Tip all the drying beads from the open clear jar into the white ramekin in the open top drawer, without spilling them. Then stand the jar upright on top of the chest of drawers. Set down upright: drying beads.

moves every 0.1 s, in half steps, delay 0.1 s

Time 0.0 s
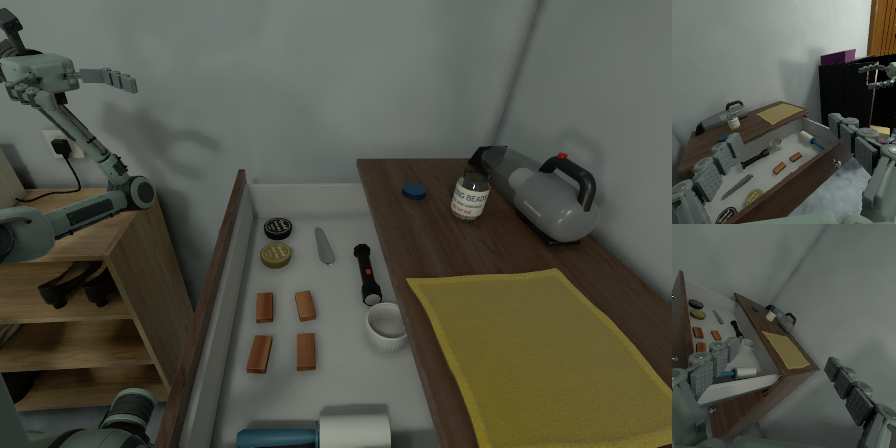C536 R465552253563507578572456446116e423630183 L412541386590507456456496410116e378617434

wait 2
L504500501
L508500499498500502500
L514498498495502503500e506498499
L521498497495502505500e508498499
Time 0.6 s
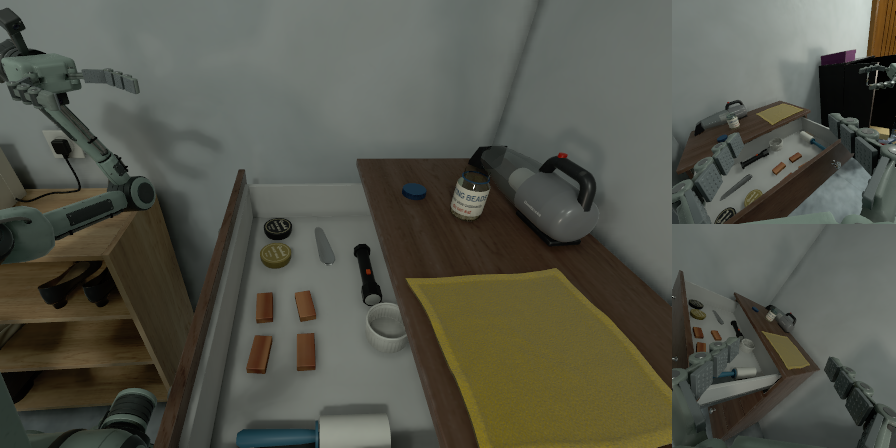C536 R465552253563507578572456446116e423630183 L414541386589508456456494410116e379617434

L527498498493502507500e513498498
L533500497492502509500e517498497
L539500495492502509500e517498497
L544500493490500509500e517500497
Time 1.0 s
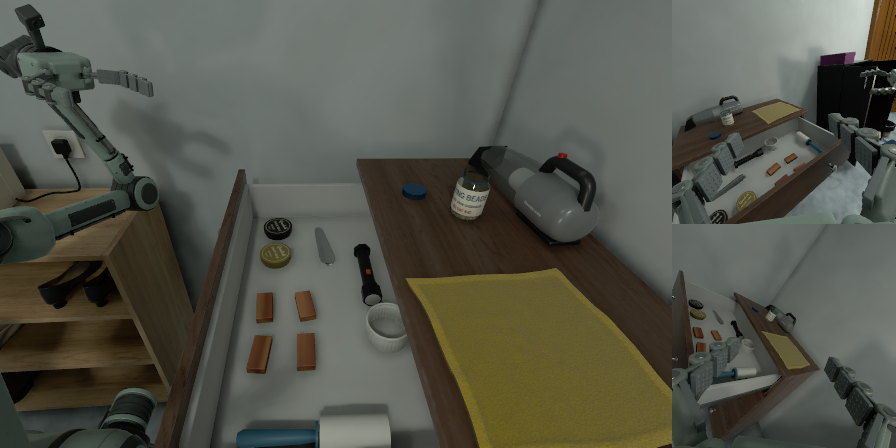C536 R465552253563507578572456446116e423630183 L421541385588511454455487412116e382616434

L550502492488500510500e519496495
L557504489490502512500e525496494
L561508486489502514500e528492493
L566510483489500516500e530492493
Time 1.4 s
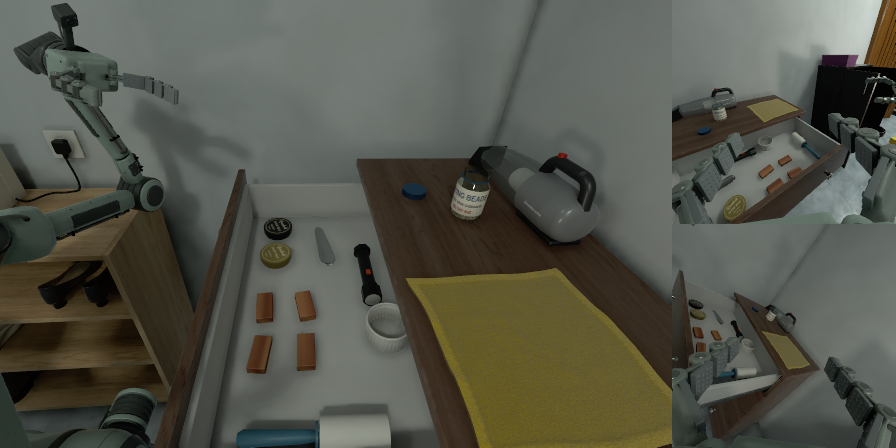C536 R465552253563507578572456446116e423630183 L432541383586515452456477413116e385615433

L570512480489500516500e528492493
L573516474489500516500e526490492
L576520470491498517500e530492491
L579524467493498517500e534490490
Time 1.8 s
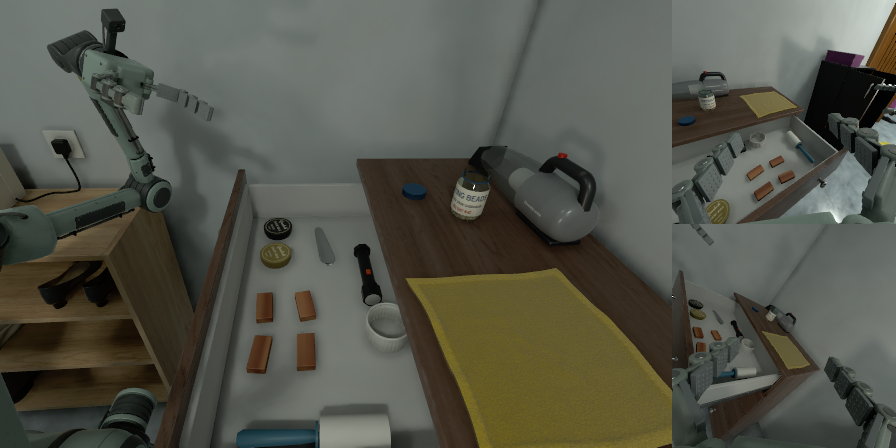C536 R465552254563507578572456446116e423630183 L448545378584523450460464416116e391613431

L582530461495496519500e534488490
L582536459495496519500e532488489
L580540457497494518500e530486489
L581546455499494518500e530486489
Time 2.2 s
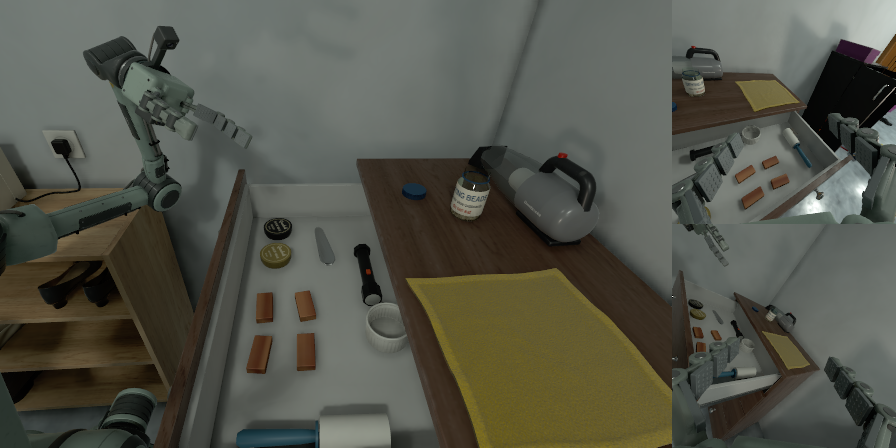C536 R465552254563507578572456446116e423630183 L468553368581535452470455416116e400609428

L579550453501494516500e528484489
L575556452503492517500e529478487
L573562454506490515500e526478488
L568566457508490514500e527478486
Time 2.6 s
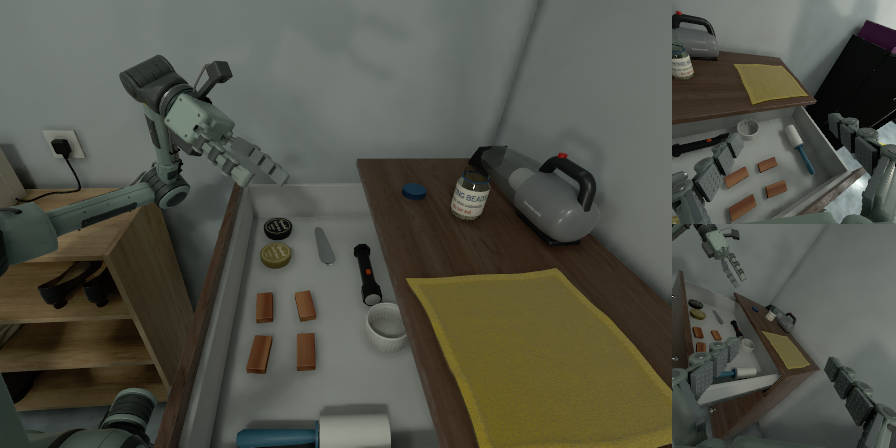C536 R465552253563507578572456446116e423630183 L485565358578546458481454413116e407604426

L564570460510490514500e524476488
L559570465510488512500e522474488
L556574471512488510500e523474486
L551574476515490509500e520476487
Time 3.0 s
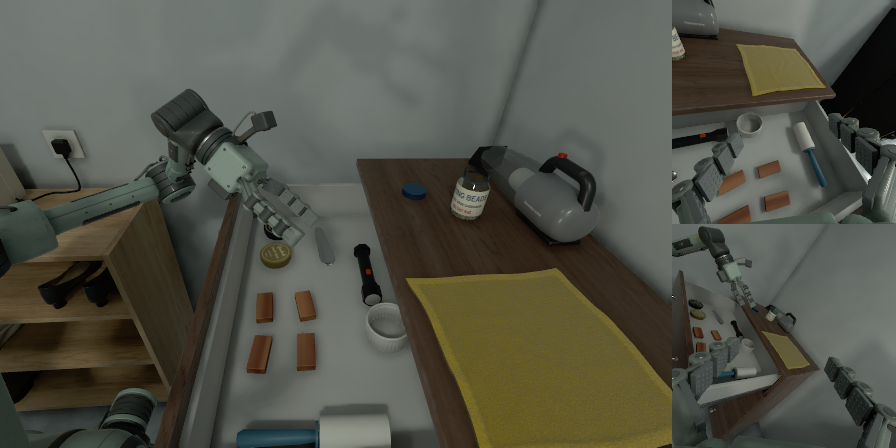C536 R465552253563507578572456446116e423630183 L499581350576557469493460409116e413599422

L546574481515490509500e516472491
L541572487515488507500e518472489
L538568494515488505500e514474488
L534566502518490503500e512474490
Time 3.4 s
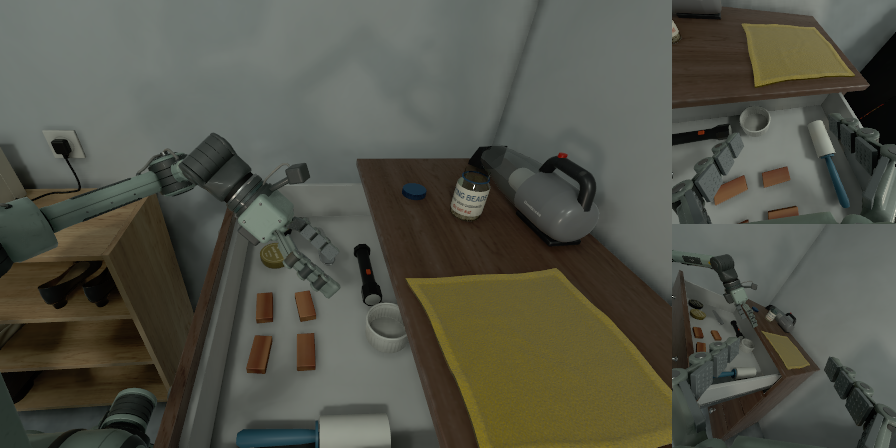C536 R465552253563507578572456446116e423630183 L507595347575564481502470405116e416594420

L531560507518492503500e512476490
L527558511516492503500e512478488
L524552514514492500500e508474491
L519548518514492498500e505476493
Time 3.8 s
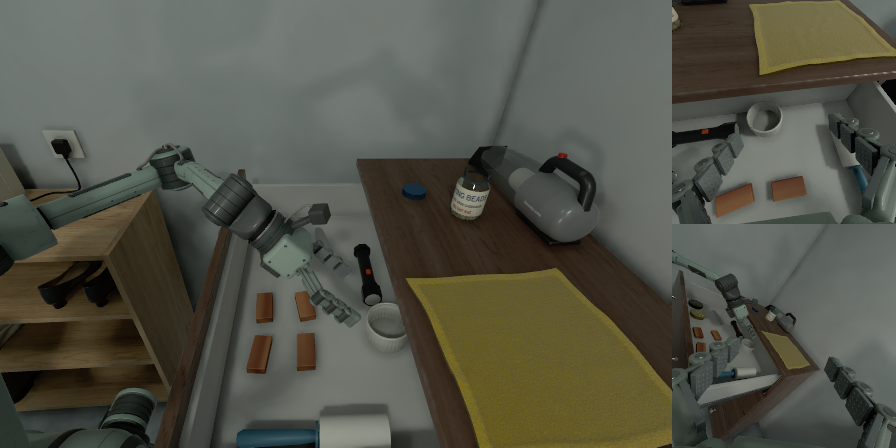C536 R465552253563507578572456446116e423630183 L514609349574567494509482402116e419589418

L517540519514492498500e508482491
L515536519514494500500e508484491
L513532518512496500500e505484493
L509526518510496500500e503484494
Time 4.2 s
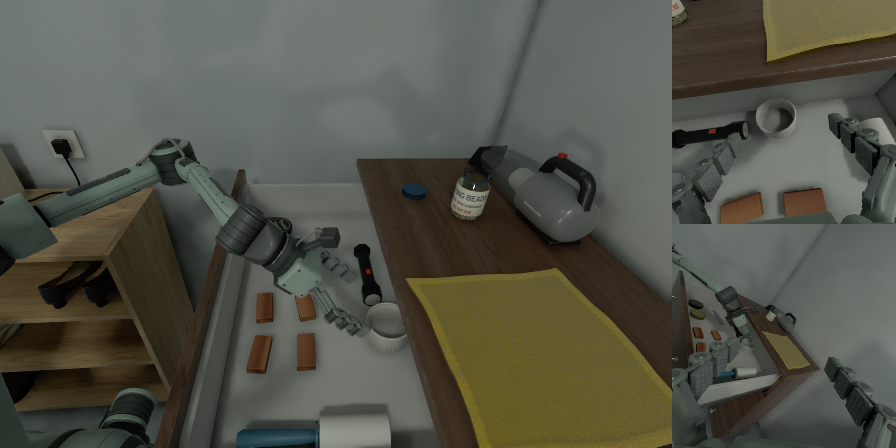C536 R465552253563507578572456446116e423630183 L518617353574566506514493401116e420584416

L507520517508496499500e503486494
L506516513506496499500e503492496
L504512511504498501500e503494496
L503508507504500501500
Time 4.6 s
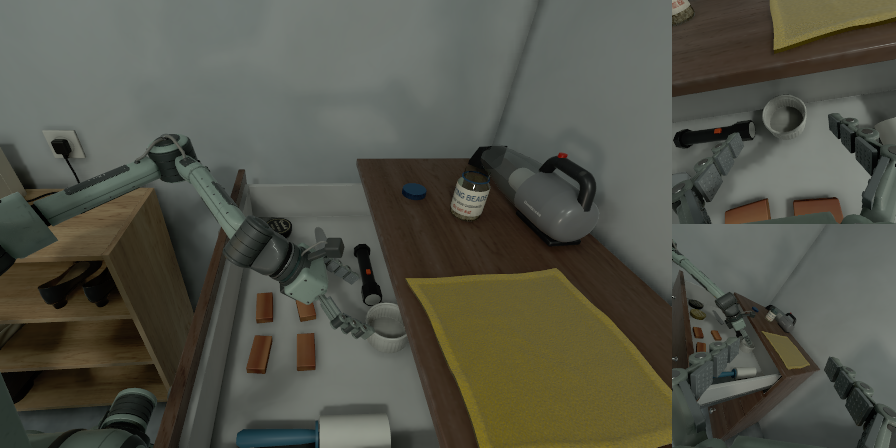C536 R465552253563507578572456446116e423630183 L520622356574566512517499401116e421581415

hold
hold
L500500500
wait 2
L508516499500500500489
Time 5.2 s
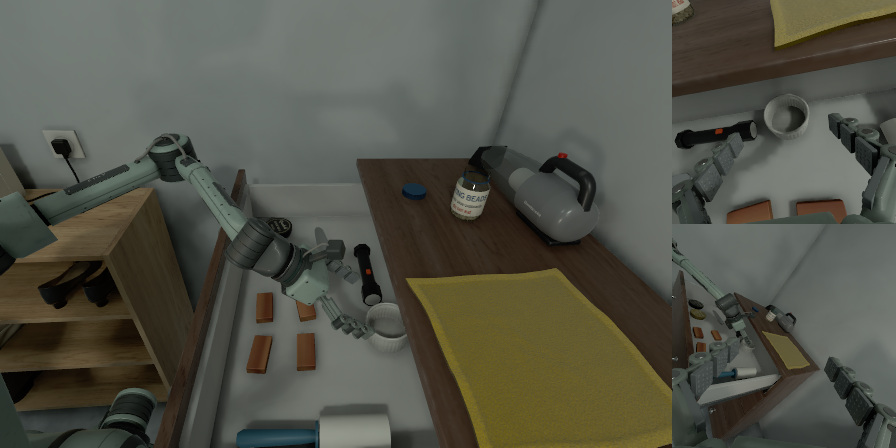C536 R465552253563507578572456446116e423630183 L520622357574566512516500401116e421581415

L519534497
L531546499
L538548502
L542544503
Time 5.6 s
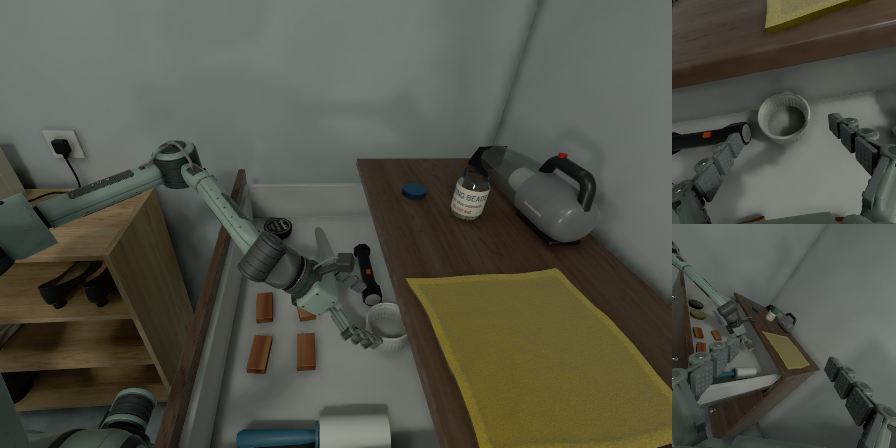C536 R465552253563507578572456446116e423630183 L525630357574566513516500401114e423584413

L540538505
L535530506e515508484
L530526505
L518514503
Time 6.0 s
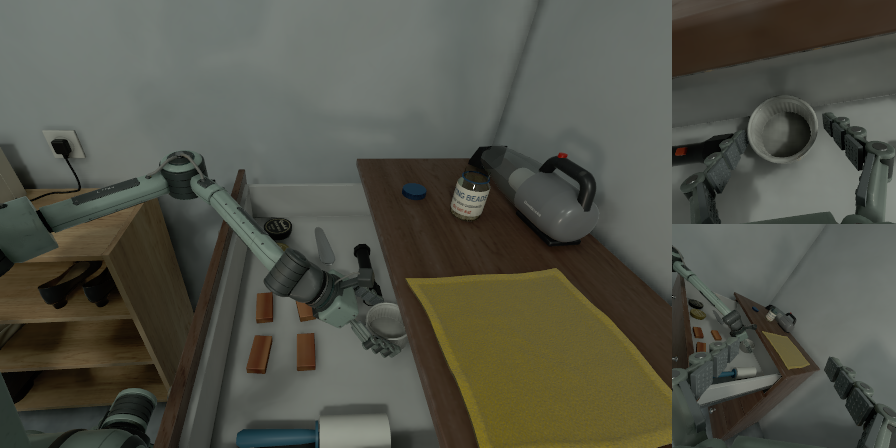C536 R465552253563507578572456446116e423630182 L534639358574566512516500401105e428588409

hold
hold
L500498500500500500476
L500500500
hold
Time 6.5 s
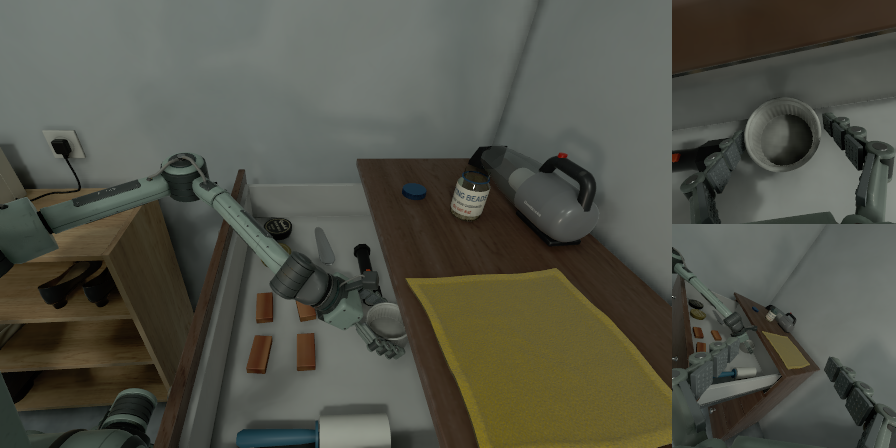C536 R465552253563507578572456446116e423630182 L535639358574566513516500401105e428589409

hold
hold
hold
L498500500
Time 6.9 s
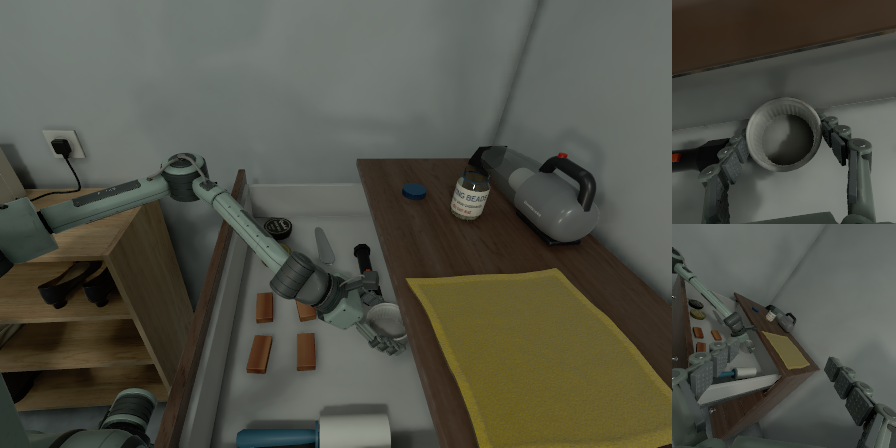C536 R465552253563507578572456446116e423630182 L535639358574566513516500401087e428589409

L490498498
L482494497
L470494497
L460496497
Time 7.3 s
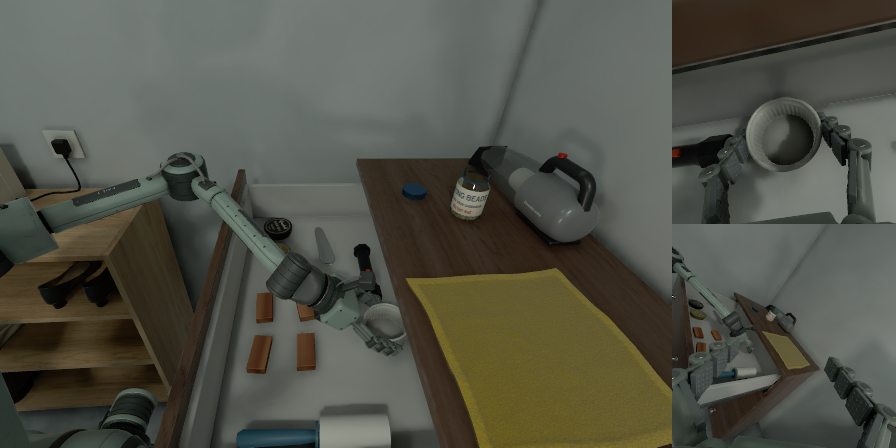C536 R465552253563507578572456446116e423630182 L532639358574566512516500401087e426589410

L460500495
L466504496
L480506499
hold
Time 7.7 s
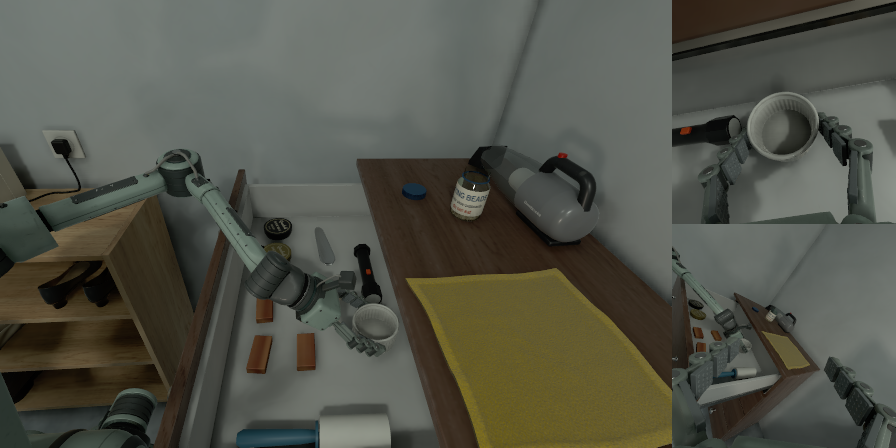C536 R465552253563507578572456446116e423630182 L524639357575565512516500401088e423589414

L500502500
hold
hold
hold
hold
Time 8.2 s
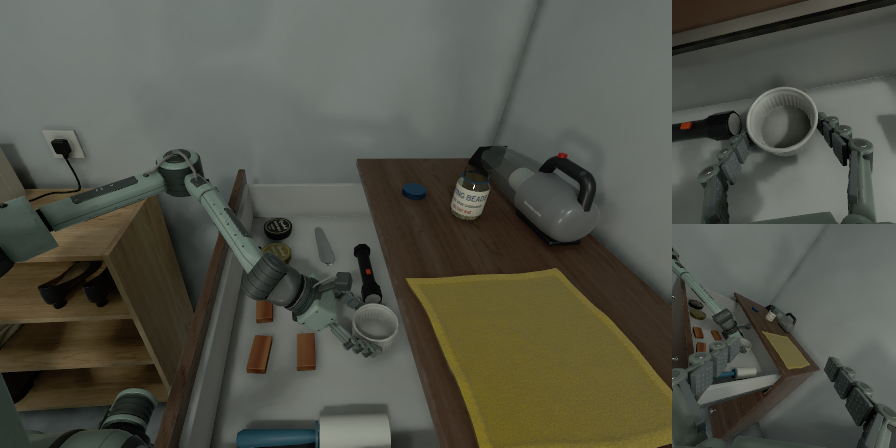C536 R465552253563507578572456446116e423630182 L524639357574566512516500401088e423589413

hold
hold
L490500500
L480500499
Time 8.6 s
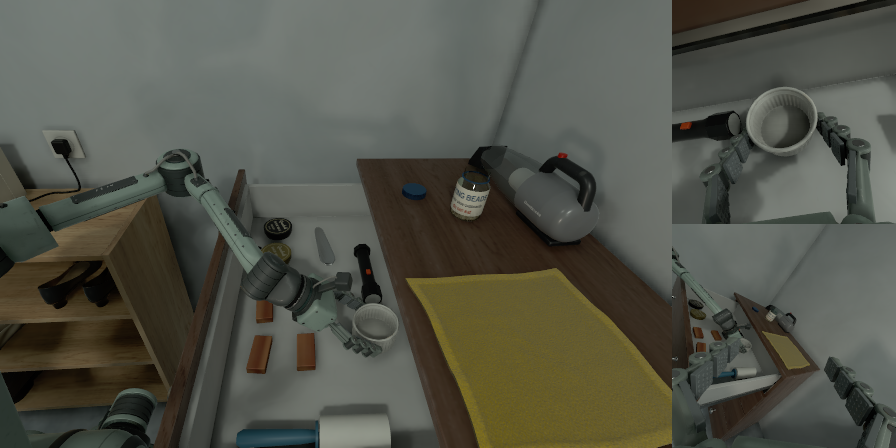C536 R465552253563507578572456446116e423630182 L523639357574566512516500401086e423589414

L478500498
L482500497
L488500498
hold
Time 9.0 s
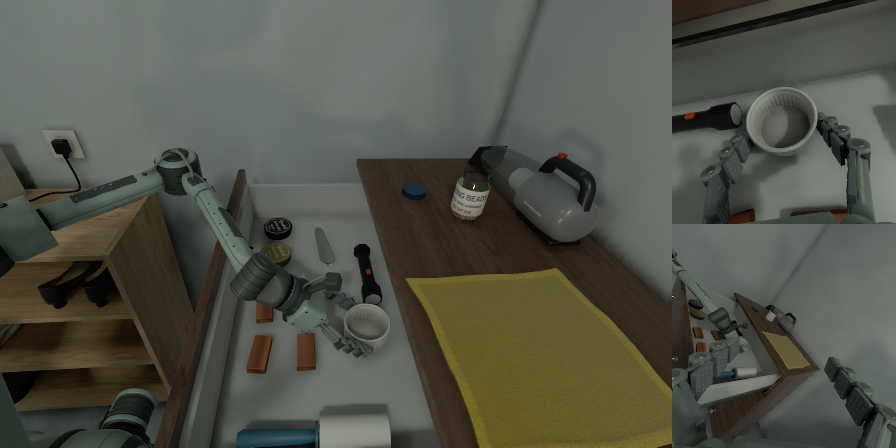C536 R465552253563507578572456446116e423630182 L519639356574566512516500401086e421589415

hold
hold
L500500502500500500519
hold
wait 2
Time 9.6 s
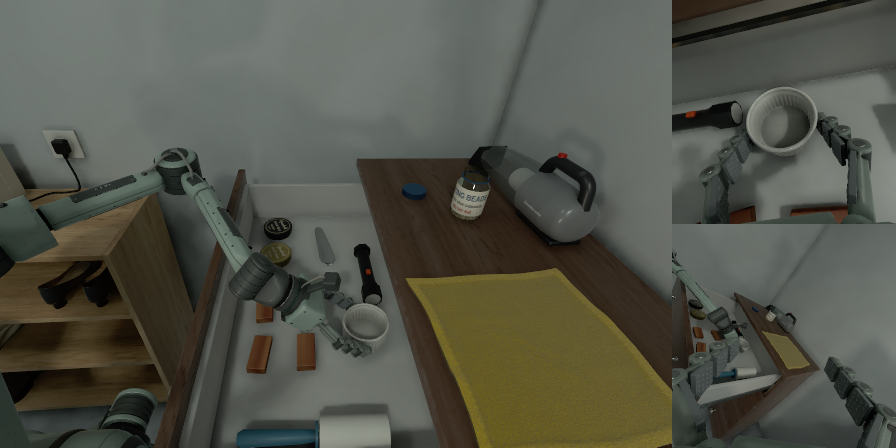C536 R465552253563507578572456446116e423630182 L519639357574566512516500401095e421589415

hold
hold
L494494499e498490502
L482484497
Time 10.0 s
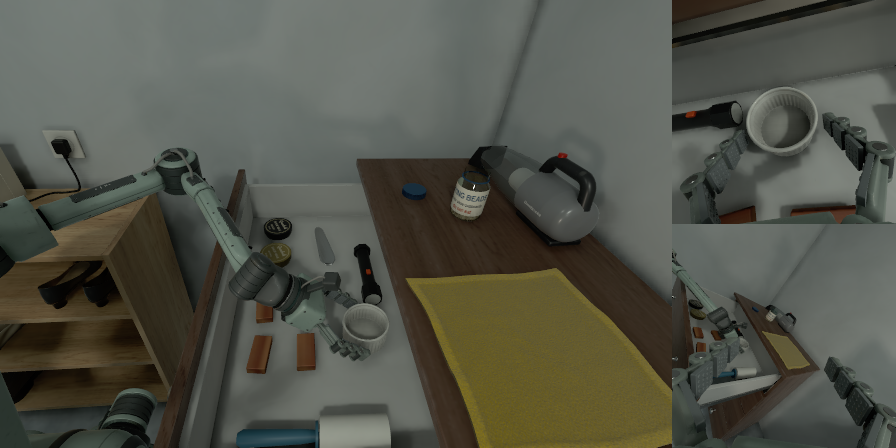C536 R465552253563507578572456446116e423630183 L518639357574566512516500401105e421589416

L466470494500500500505
L453456492
L450442498501498496511
L454430506502498488500
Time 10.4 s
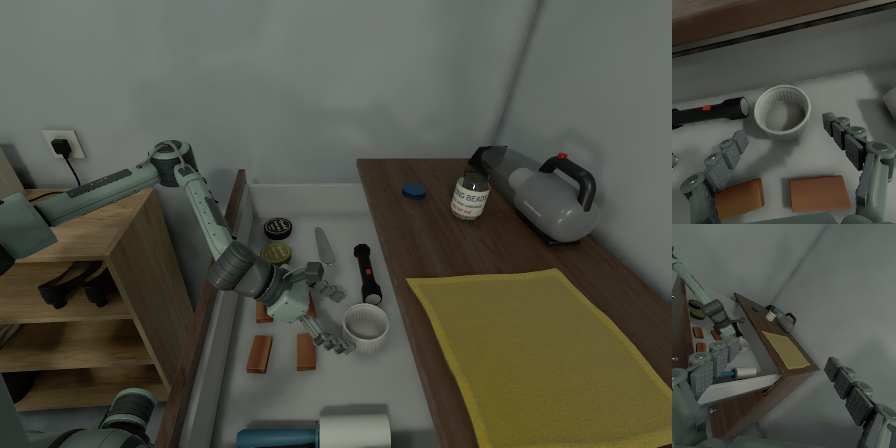C536 R465552253563507578572456446116e423630183 L509629355575564513517500401111e417585419

L474424522503498484500e466476523
L503422541503498482500e464476522
L529426554503498482500
L544432560503498482500
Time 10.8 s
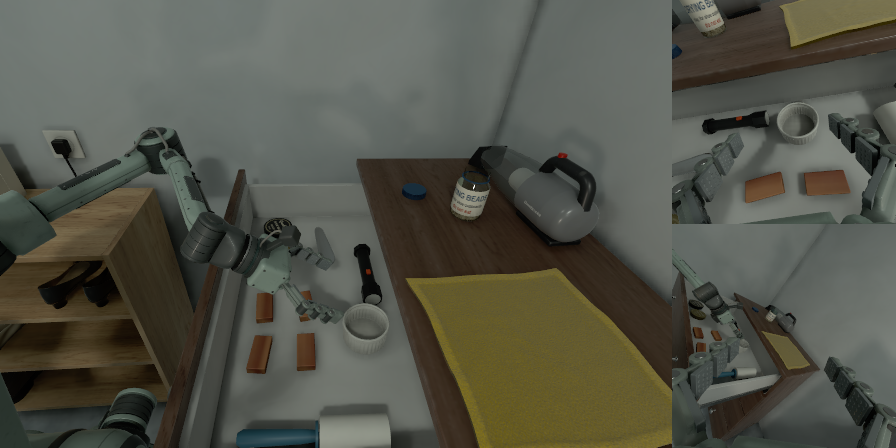C536 R465552253563507578572456446116e423630183 L509613363583554515518500402116e409581424

L554438564503500484500
L558444565504500487500
L560448567504498487500
L562450565502498486500e496494501
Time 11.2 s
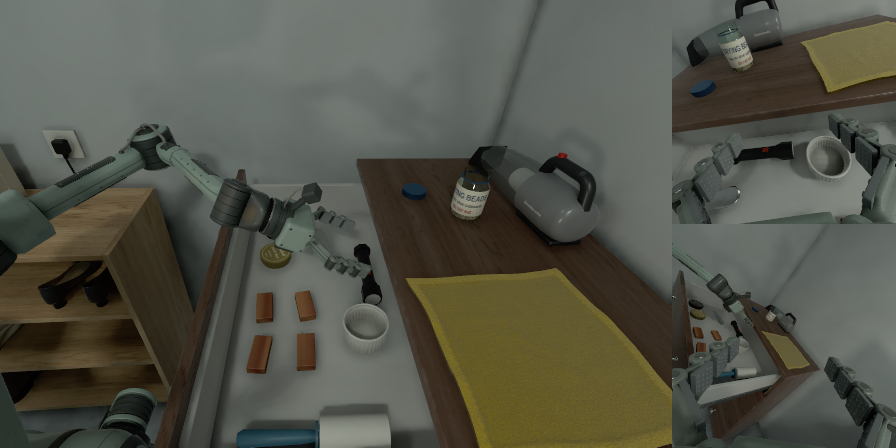C536 R465552253563507578572456446116e423630183 L521600378588545517519501402116e406581426

L566454564502498486500e502496498
L568458564502500486500e507496495
L570464565503500484500
L572470565503498484500
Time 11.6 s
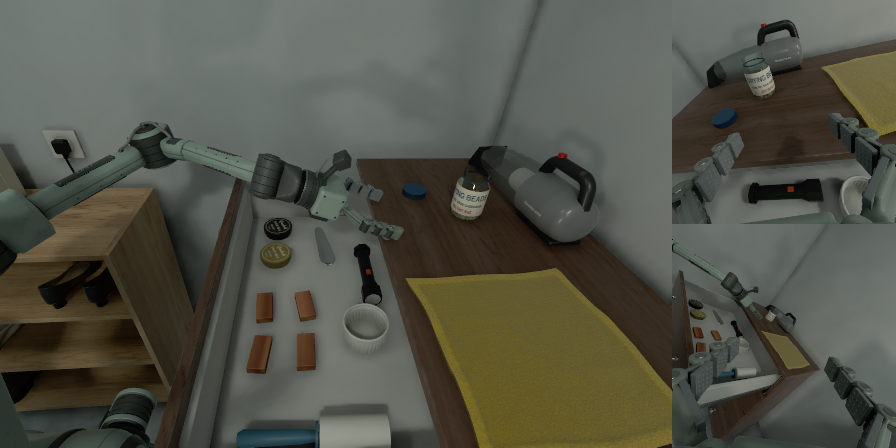C536 R465552253563507578572456446116e423630183 L536591392592535518519500402116e408580425

L575482561503498482500
L579492558503498480500
L571506549503498480500e530518481
L555516532503500484500
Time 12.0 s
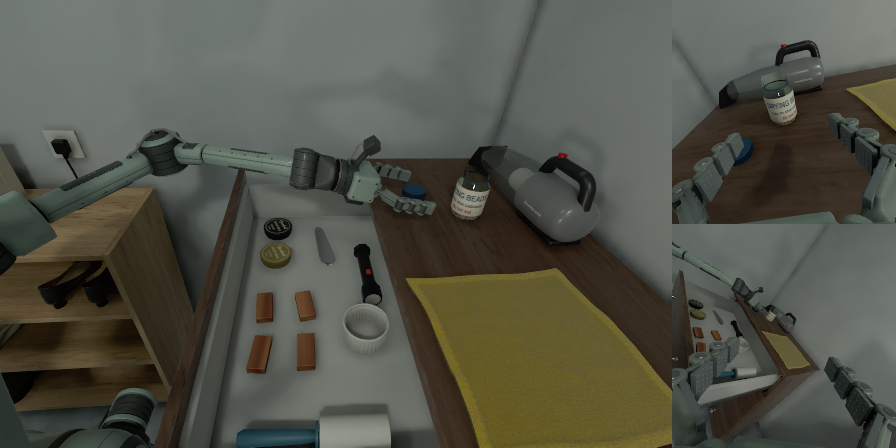C536 R465552254563507578572456446116e423630183 L551588404595524520520500402116e412582422

L534516516504500489500
L513508506
L502502498
hold
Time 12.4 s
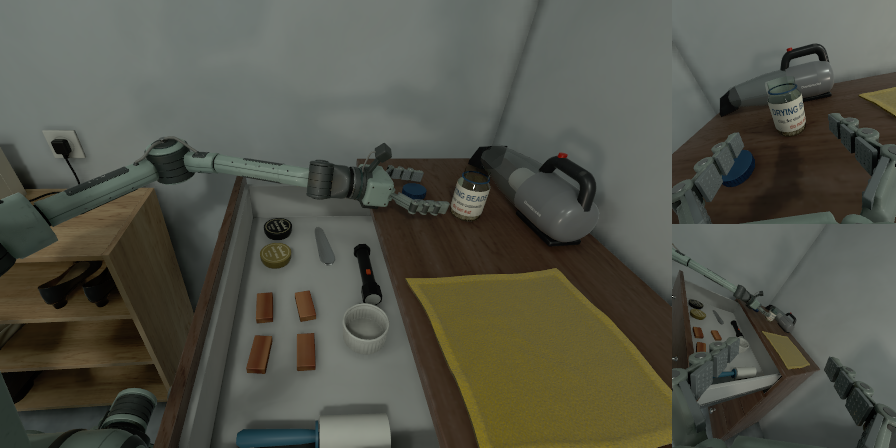C536 R465552253563507578572456446116e423630183 L557590407596517520521500402116e416585419

hold
hold
L518504499500500500494
L538508502500500500483
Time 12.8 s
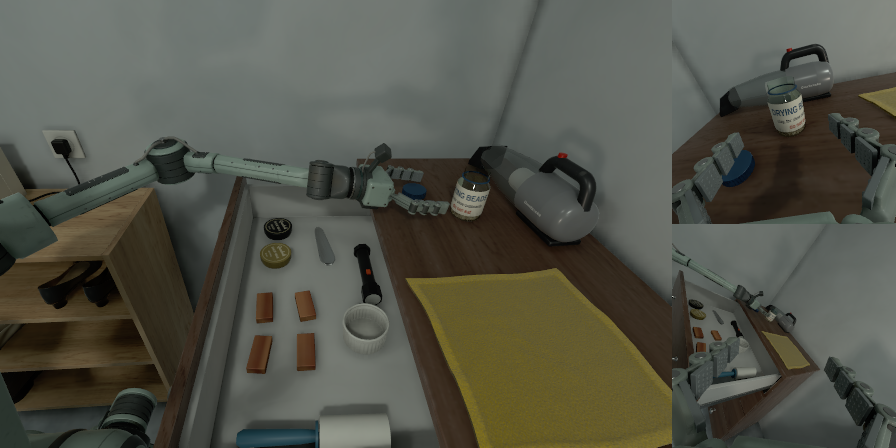C536 R465552253563507578572456446116e423630183 L558590407596517520520500402116e418585418

L556512505
L564512507500500500476
L563510509
L557510510500500500483
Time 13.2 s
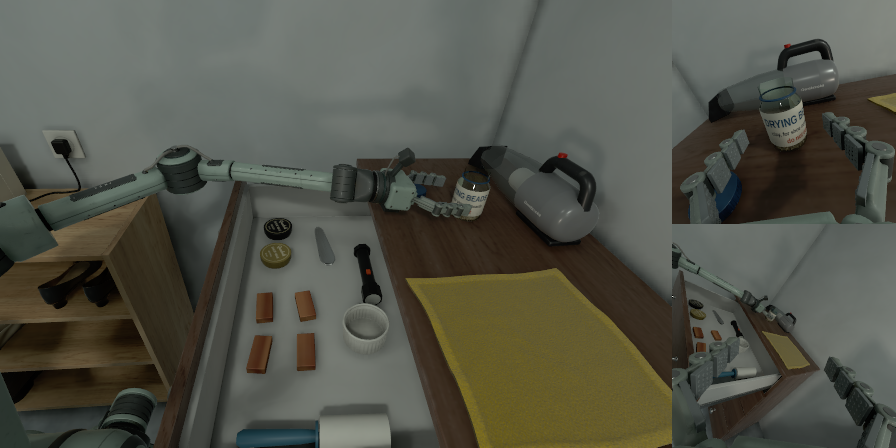C536 R465552253563507578572456446116e423630183 L571593409596518520520500402093e428586408

L549510510
L541508509
L523504506
hold
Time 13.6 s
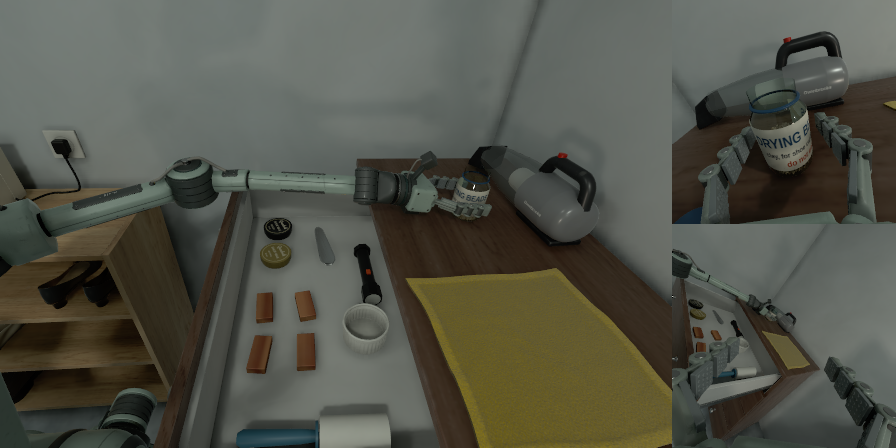C536 R465552253563507578572456446116e423630183 L580595410596518520520500402088e436586398

hold
L500498500500500500471
hold
hold
hold
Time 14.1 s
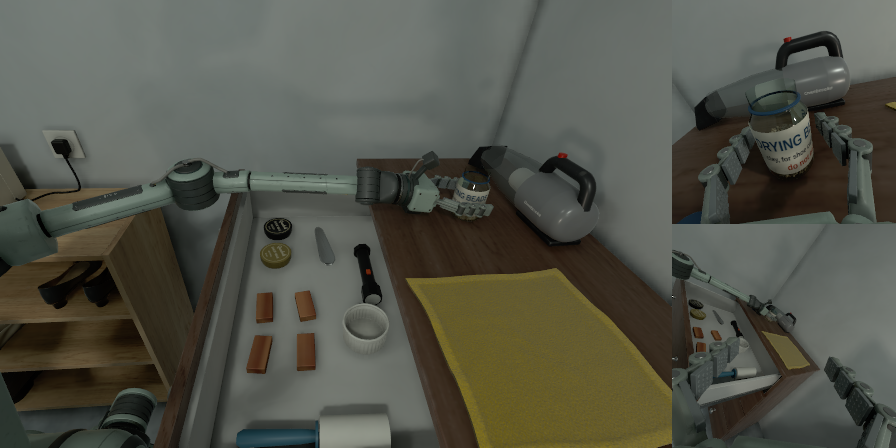C536 R465552253563507578572456446116e423630183 L580595411596518520520500402087e436586398

hold
hold
hold
L500492500e500488498
